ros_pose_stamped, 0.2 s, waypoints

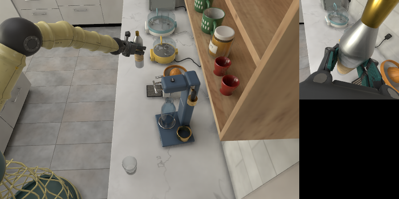R 1063 -71 254, 79 11 -61, 15 -99 0, 55. Camera 385 -812 1082, 43 42 -80, 68 -73 -1
pose: {position: {x: 1.0635, y: -0.0706, z: 0.2544}, orientation: {x: -0.894, y: -0.065, z: -0.442, w: 0.032}}
gripper: {position: 0.0553}

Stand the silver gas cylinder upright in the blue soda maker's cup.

pose: {position: {x: 1.0611, y: -0.0704, z: 0.2586}, orientation: {x: -0.894, y: -0.067, z: -0.442, w: 0.034}}
gripper: {position: 0.0455}
